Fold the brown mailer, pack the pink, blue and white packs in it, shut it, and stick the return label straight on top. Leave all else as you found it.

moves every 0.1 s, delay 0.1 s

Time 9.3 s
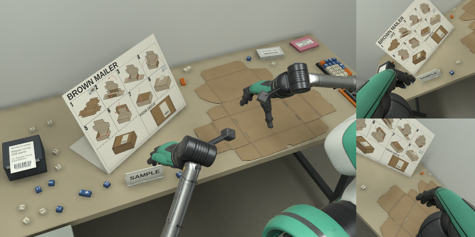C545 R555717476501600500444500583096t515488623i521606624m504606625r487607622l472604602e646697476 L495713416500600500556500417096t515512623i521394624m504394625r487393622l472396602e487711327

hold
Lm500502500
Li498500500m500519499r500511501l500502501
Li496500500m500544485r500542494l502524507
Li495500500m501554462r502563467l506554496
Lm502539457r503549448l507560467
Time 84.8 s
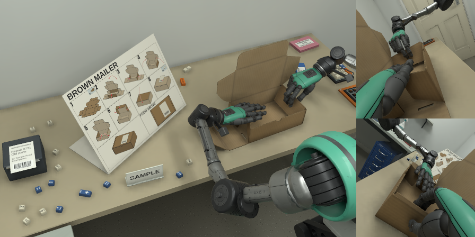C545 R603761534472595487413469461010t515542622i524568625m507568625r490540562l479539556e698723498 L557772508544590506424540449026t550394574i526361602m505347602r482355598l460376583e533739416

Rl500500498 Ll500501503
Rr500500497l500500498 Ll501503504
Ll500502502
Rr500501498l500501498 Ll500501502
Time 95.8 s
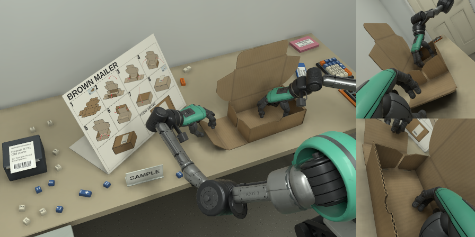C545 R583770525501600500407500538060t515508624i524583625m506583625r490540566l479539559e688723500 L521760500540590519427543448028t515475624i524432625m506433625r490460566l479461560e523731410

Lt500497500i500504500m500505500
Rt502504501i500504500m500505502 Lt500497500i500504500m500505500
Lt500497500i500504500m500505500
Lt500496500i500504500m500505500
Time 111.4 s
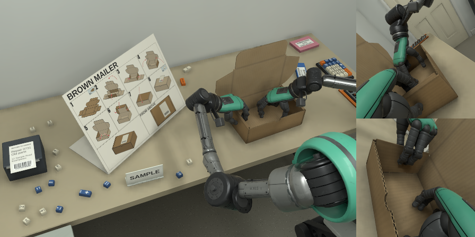C545 R583769525501600500408501538057t515513624i524584625m506585625r490541564l479539558e688724500 L550761511524596514412528461008t516462621i524439624m508439624r490456556l478458551e528733418

L504523502492500508500
L505523502492499507500
L505523502492499506500
L504524502
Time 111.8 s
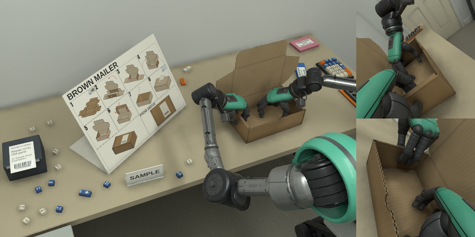C545 R583769525501600500408501538057t514513624i524584625m506585625r490541564l479539558e687724500 L550762511511599510410514459003t516461621i524443623m507443623r490456555l478458551e527731419

hold
L503524501495500499500
hold
hold
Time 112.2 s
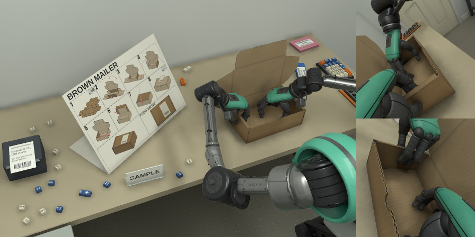C545 R583769525501600500408501538057t514513624i524584625m506586625r490541564l479539558e688724500 L550762511509599509409512459003t516461621i524443623m507443623r490456555l478458551e527731420

hold
L504524502494500500500t504472486i498510495m498510494
L504524502493499503500t503478490i498506497m498507496
L505523502493499505500t502482493i498504498m499505497
L505523502493500506500t501485495i499503499m499504498
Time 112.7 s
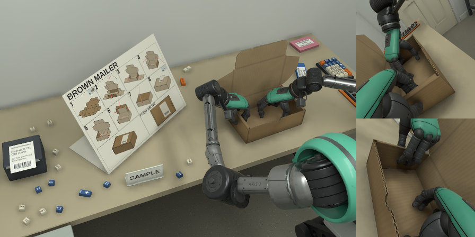C545 R583769525501600500408501538057t514513624i524584625m506586625r490541564l479539558e688724500 L550762511506600507409509459003t516461621i524442623m506442623r490456554l478458551e527730420

L504522502493500504500t501487495i499503499m499503498
L503522501t501487495i500501499m500502499
Lt501487496m500501500
L501522501t501487496i500499500m500500501
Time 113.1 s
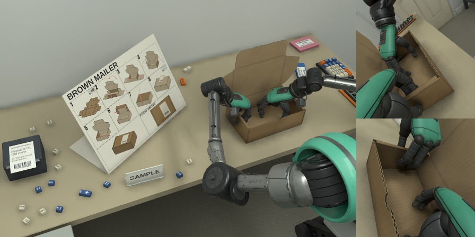C545 R583769525501600500408501538057t515513624i524584625m506586625r490541564l479539558e688724500 L550763511499600504409501459006t515464622i522443622m506443622r490457553l478458551e527729422

Lt502487496i500499501
Lt502487496m500499500
hold
Lt501487496
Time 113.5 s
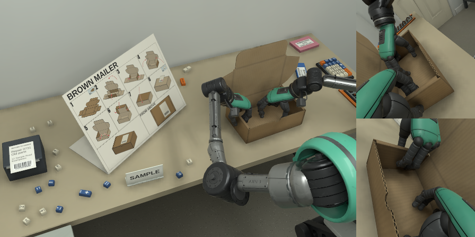C545 R583769525501600500408501538057t515513624i524584625m506586625r490541564l479539558e688724500 L551763511499600504409501459008t515465623i523442623m506443623r490457553l478458551e527729422

R499502503499500500500 L499502503499500500500
hold
R499503503500500500500 L500503504t501486496i500502500m500502500
Li500503499m500504499
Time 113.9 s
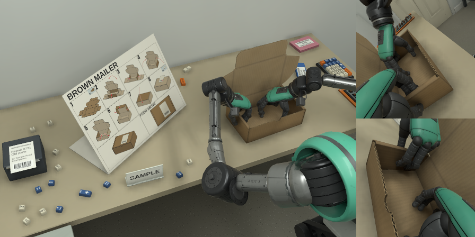C545 R583769526501600500408501538058t515511625i524584625m506583625r490541564l479539558e688724500 L550763512498600504409500459006t515463623i523442623m506442623r490456555l478458551e527729422

Li500503499
Lt501492497m500503499
L500502500t500498499i500501500m500501500
L500500500t500501500i500499500m500499500
L500498500t500501500i500498500m500498500
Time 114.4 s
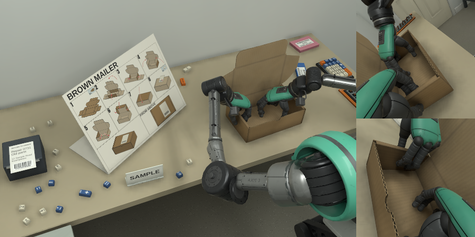C545 R583769526501600500408501538058t515511625i524584625m506584625r490541564l479539558e688724500 L550763512499600504409500459007t515464623i523442624m506442623r490456555l478458551e527729422

L499491500501500497500t500499500i500499500m500500499
L499476498503500490500t500500499m500499500
L497465497504499484500t500503499i500497500m500496500
L492464496505498482500t500510500i500493501m500492501r500500503l500502502
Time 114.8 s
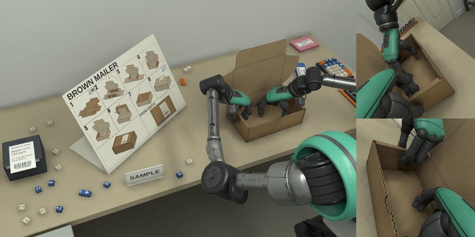C545 R583769526501600500408501538058t515511625i524584625m506583625r490541564l479539558e688723500 L550756511508600506409509459010t515465623i523441624m506440623r490457555l478458551e526729421

L484471496506495482500t500510501i500493501m500493501r500501503l501503503
L473482495507492484500i500494501m500495501r500502507l501502505
L464491496508489486500t500503501m500497501r500501504
L460496496508487487500i501498501l500500503
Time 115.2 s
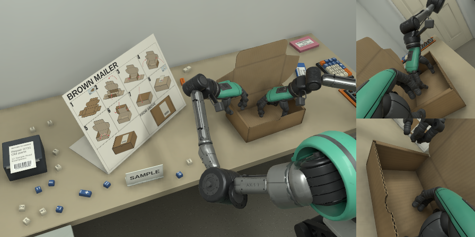C545 R583769526501600500408501538058t515511625i524584625m506583625r490541564l479539558e688723500 L543745510530594517418534454028t515475624i523432625m506432624r490459561l479461555e524730415

L460497496508486487500m500499501r500500502
L460497496508486487500l500500502
L461498502508488488500r500500502
L466504522507493491500r500500502l500500502
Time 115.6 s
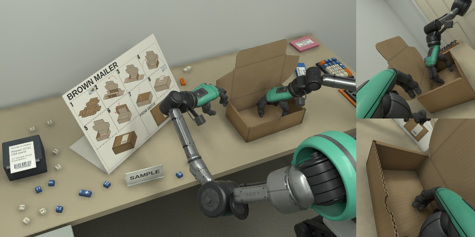C545 R583769526501600500408501538058t515511625i524584625m506583625r490541564l479539558e688723500 L529743509540585533434552446030t515476624i524431626m506431625r490458563l478461558e524733409

L477510541506498493500
L496513548506500494500r500501501
L508513541505500495500
L509508524r500501501
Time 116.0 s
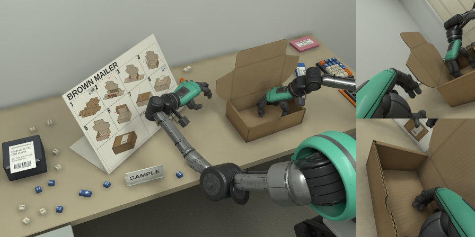C545 R583769526501600500407501538058t515510625i524584625m506583625r490541564l479539558e687723500 L520746524549575544445566448030t515476624i524431626m506431625r490459565l478461560e528726427

hold
hold
hold
hold
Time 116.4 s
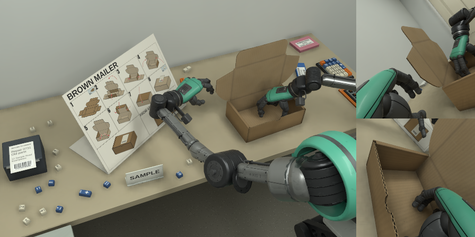C545 R583769526501600500407501538058t515510625i524584625m506583625r490541564l479539558e687723500 L521747528550574545446567449030t515476624i524431626m506431625r490460566l478461560e529725429

hold
hold
L500500499
hold
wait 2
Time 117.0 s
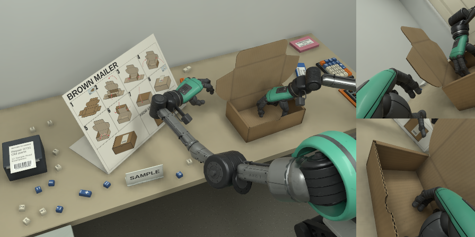C545 R583769526501600500407501538058t515510625i524584625m506583625r490541564l479539558e687723500 L522747528549574545446567449030t515476624i524431626m506431625r490460566l478461560e529725429

hold
R501506500
R500509500
R501511499
R501512499 L500501501
hold
R502513499
hold
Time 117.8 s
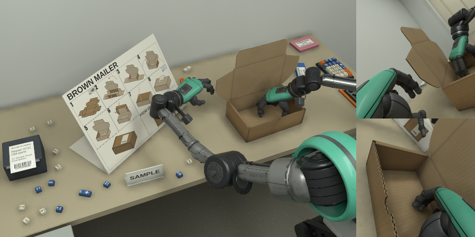C545 R582769526501600500408501538058t515509624i524584625m506582625r490541564l479539558e687724500 L522747528549574545446567449030t515476624i524431626m506431625r490460566l478461560e529725429

hold
L509501501
L517501499
L517501491501500500500
L512500483
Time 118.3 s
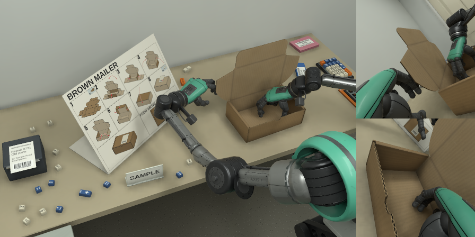C545 R582769526501600500408501538058t515509624i524584625m506582625r490541564l479539558e687724500 L527747526549574545446567449030t515476624i524431626m506431625r490460566l478461560e530730424

L511499481499501501500e497515473
L513497483497501503500e495510476
L516496486496499504500i500499500
R502513500 L519497488496496503500
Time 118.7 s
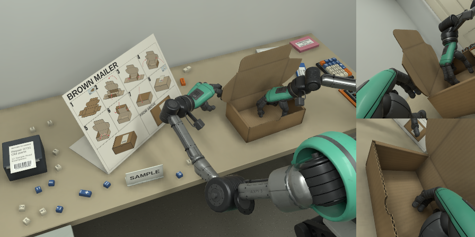C545 R582769526501600500407501538058t514509624i524583625m506582625r490541564l479539558e687724500 L532746519546577543444563447029t515476624i523433625m506431625r490460566l478461560e529736414

L519497492496493503500
L517498496496490503500i501497500
L515498498497489503500i501496500
L515499499497488503500
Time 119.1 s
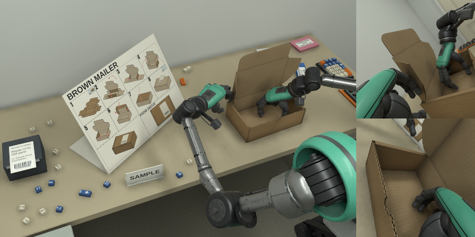C545 R582769526501600500407501538058t515509624i524583625m506582625r490541564l479539558e687724500 L539745516537582545449558437029t515476624i523433625m506431625r490460566l478461560e529740404

L515499500496485503500i501496501
L515499502495483502500i501496501
L515499503495482502500
L515500504496482502500
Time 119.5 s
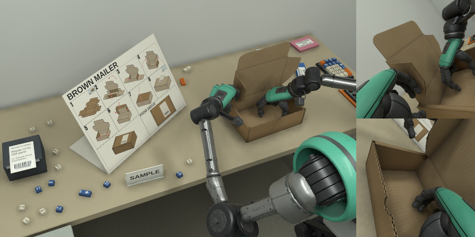C545 R582769526501600500407501538058t515509624i524583625m506582625r490541564l479539558e687724500 L545744516523586546463552423030t515476624i523430625m506431625r490460566l478461560e530741397

L515501506497482502500
L514501508497482501500
L514501510497482501500i501499500
L512501510497482501500
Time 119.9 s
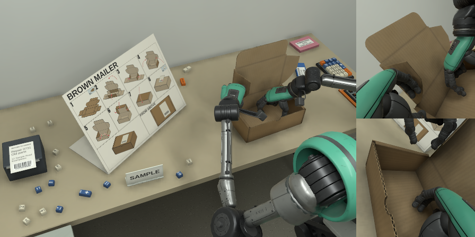C545 R582769526501600500407501538058t515509624i524583625m506582625r490541564l479539558e687724500 L550744518510588547483548414030t515476624i524429625m506431625r490460566l478461560e535745397

L511501511498483501500
L509502513499484501500
L507502514500485501500m501498500
L507502515500485500500i499501500
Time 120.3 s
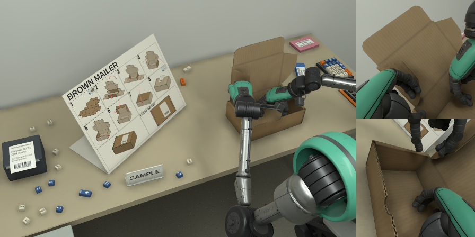C545 R582769526501600500407501538058t515509624i524583625m506582625r490541564l479539558e687724500 L554744522499588547503547412030t515476624i525429625m506433625r490460566l478461560e545750403

L505502518499485500500
L503502520499486501500m501496501e521503522
L501502515499491501500i500501500e511500515
Le504499506
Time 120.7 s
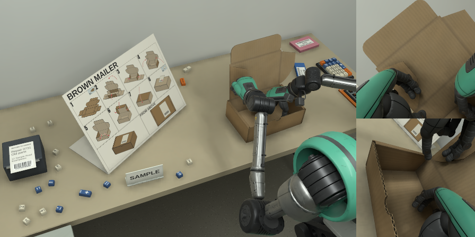C545 R582769526501600500407501538058t515509624i524583625m506582625r490541564l479539558e687724500 L555744527490588546519547414030t515476624i524430625m507432625r490460566l478461560e553752410

Lm500496501
L500501500
R502514499 L507500487499501500500m500495501
L513499473497502500500m500496501
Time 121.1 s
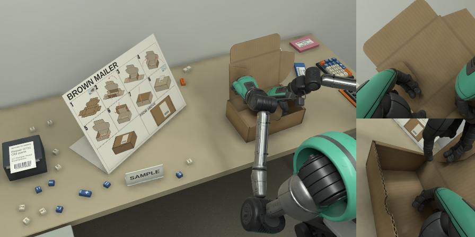C545 R582769526501600500407501538058t515509624i524583625m506582625r490541564l479539558e687724500 L556744525490588546519547414030t515476624i524431625m507430625r490460566l478461560e554753408

L512499472494505499500
L507498479491509499500
L504497484489511499500m500500501
L503497485488511499500m500501500
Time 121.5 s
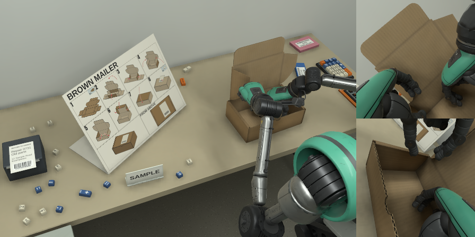C545 R582769526501600500408501538058t514509624i524583625m506582625r490541564l479539558e687724500 L560743515495593537510538408032t515476624i524431625m507428626r490460566l478461560e550752404

L504498484489511499500m500502500
L503498485490510499500m500502499
L501498491493507499500
hold
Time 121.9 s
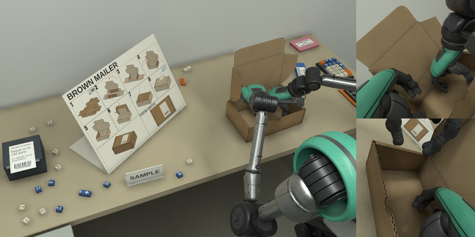C545 R582769526501600500408501538058t514509624i524583625m506582625r490541564l479539558e687724500 L562742508500597526499526403030t515476624i524431625m507430626r490460566l478461560e546750405

hold
hold
hold
hold
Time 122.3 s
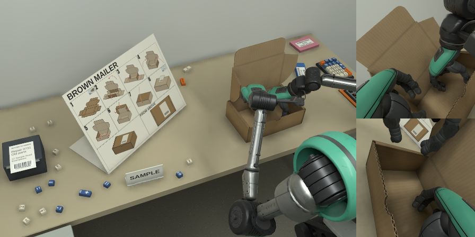C545 R582769526501600500408501538058t514509624i524583625m506582625r490541564l479539558e687724500 L562742508501597525497525403030t515476624i524431625m507430625r490460566l478461560e545749406

L499502503
hold
hold
hold
R506503500499497499500t501514499i500495500m500493500 L501502501498503500500t500506500i500494500m500494500
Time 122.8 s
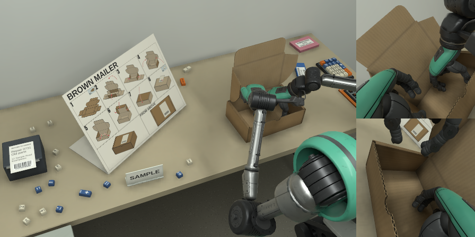C545 R582769526501600500408501538058t514509624i524583625m506582625r490541564l479539558e687724500 L562742508501597525497525403030t515476624i524431625m507430625r490460566l478461560e545749406

R510492501499493499500t502530495i499486499m500485497r500500498l500501499 L503503500496505500500t500512500i500488500m500489500
R512481502499491499500t504543487i498478497m500476494r500500497l500500497 L504503499495507501500t500514500i500486500m500487500
R511471502499491500500t504537485i498478495m500478493l501501498 L506502501494508501500i500491500
R512465503499489500500t502522490i499483495m499484495r500500497l501501498 L509505511491510501500
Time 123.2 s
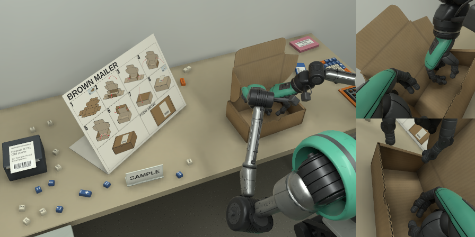C545 R587763526503600499404503528000t518552614i522562622m506559619r490541562l479540556e690720502 L564743508502598518488518402058t515489624i524417625m507417625r490460566l478461560e543748409

R512460505500487500500t497475510i502507503m500509506r500499504l500499504 L514508524488511502500
R514460507500486501500t497470512m501514507r500500502l500500502 L515510530487512503500
R517464508500487503500m501513505r500500502l500500502 L514510528489511502500
R524476512500489509500t499490502r500500502l500500502 L509510516494507501500
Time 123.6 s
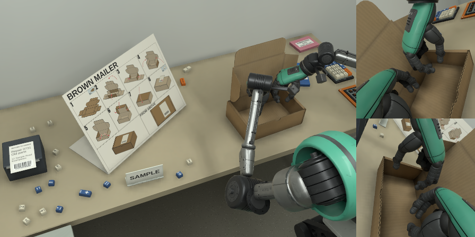C545 R591749529501600499401501512022t516530624i524568625m506567625r491540564l479540558e693715504 L568747517500600502474502404060t515491624i524416625m507416625r490460566l478461560e544743421

R530488514500491515500l500500502 L504511505
R534495515499493518500l500500501 L500512500
R534496516499494518500 L499512500
R534498518500494518500e530501482 L499513500
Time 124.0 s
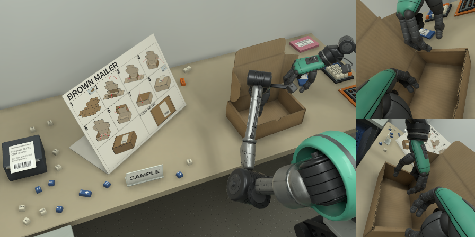C545 R604743535478597498403478498029t515525624i524569625m506569625r491540566l479540559e709715497 L570752519500600499470499405060t515491624i524416625m507416625r490460566l478461560e545742425

R533499521500494518500 L500514500
R532499530499495519500 L500517499
R530501538498496519500 L500520499
R522504545498498517500 L500521500
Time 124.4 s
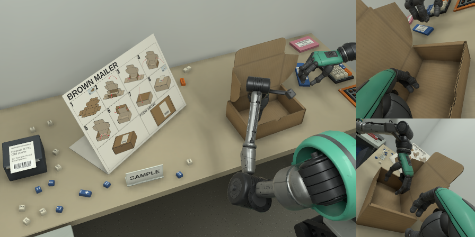C545 R616742547453588495412452492029t515525624i524569625m506569625r491540566l479540559e714718493 L570759519500600499470499405060t515491624i524416625m507416625r490460566l478461560e546744422

R510507547499498515500 L500520501
R496510548499499512500 L500519500
R485511544499500509500 L499517499
R480509526499500505500 L499515499
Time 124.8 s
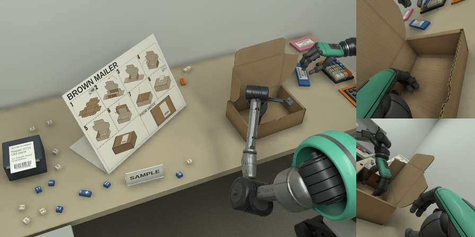C545 R617744564438578492422438492029t515525624i524569625m506569625r491540566l479540559e702722497 L570766520500600499470499405060t515491624i524416625m507416625r490460566l478461560e546745420

R480506508500500502500 L500513499
R482505500500500501500 L501512499
R484505499500500501500 L500516499
R489504501 L500516499m500498501
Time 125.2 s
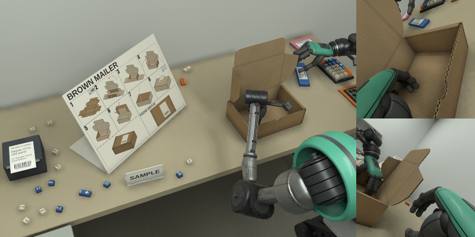C545 R609747568435575491425434492029t515525624i524569625m506569625r491540566l479540559e689721501 L570768520500600501470501405059t515491624i523416625m506417625r490460566l478461560e547746419

R495503502 L500516499497500501500
Lt501499501m500497501
Li500498500
L499516498t501498501m500496501
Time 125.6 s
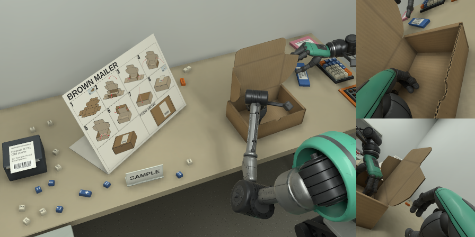C545 R608747568435575491425434492029t515525624i524569625m506569625r491540566l479540559e687721501 L570768520500600500470500405059t514492624i523417625m506418625r490460566l478461560e547746419

Lm500496501
R499501503 Li501497500m500495501
R499502504 L499516498498500500500i501497501
Lt501498500m500495502
hold
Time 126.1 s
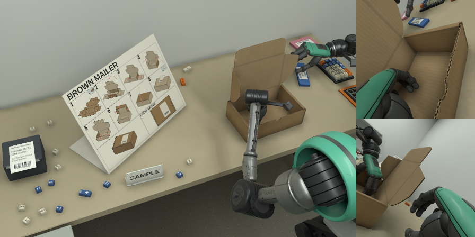C545 R608747568435575492425434492029t515525624i524569625m506569625r491540566l479540559e686721502 L570768520500600500470500405059t515491625i524416625m506417625r490460566l478461560e547746419

Lm500495502
hold
R498501501 Lt501499500
R493501494500501501500e510505496 Lm500495501
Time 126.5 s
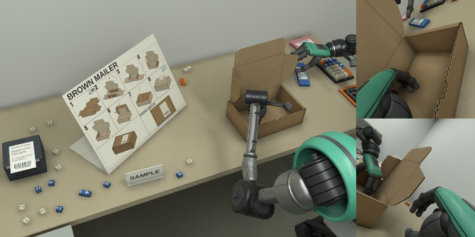C545 R607747568435575492425434492029t515525624i524569625m506569625r491540566l479540559e686721502 L570768520500600501470501405059t515491624i524416626m506417625r490460566l478461560e547746419

R490502486500501502500 Li500497500m500494501
R497502480
R505500478500500500500 Lt502498501
R507499479500500498500i500501500 Lt502499501m500494502
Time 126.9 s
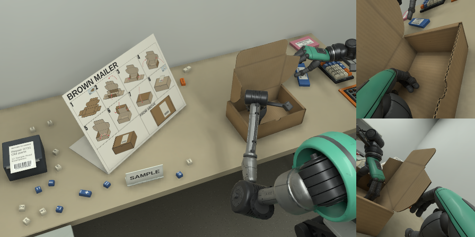C545 R607747560434574493426433492029t515525624i524569625m506569625r491540566l479540559e695726497 L570768520500600501470501405059t515491624i524416625m506416625r490460566l478461560e547746419

R503498480500500496500
R498497480500502495500 Li501497500
R495498478500504495500
R493498481500507496500i501502501 Lm500493502
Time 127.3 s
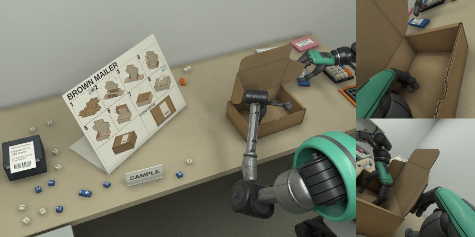C545 R607746551438579496422438494028t515525624i523567625m506569625r491540566l479540559e705726493 L570768520500600500470500405059t515491625i524416625m506417625r490460566l478461560e547746419

R492498485499510496500i501503501 Li500496500
R491498488499511495500i501504501e521489495
R490499488499512495500e520485497 Lm499492502
R489500490499515495500i502505501
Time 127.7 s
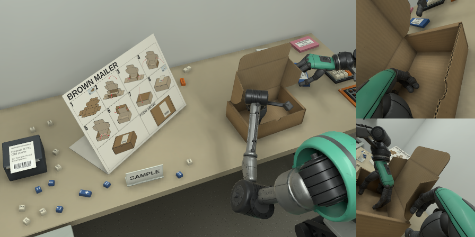C545 R605745545444583505418444507029t515525624i523567625m506569625r491540566l479540559e714722490 L570768520500600500470500405059t515491625i524416625m506417625r490460566l478461560e547746419

R488500491499517495500 Lt502499500m500492502
R487500491499517496500
R487500492498516496500 Lm500492502
R486500493498515497500 Lt502499500
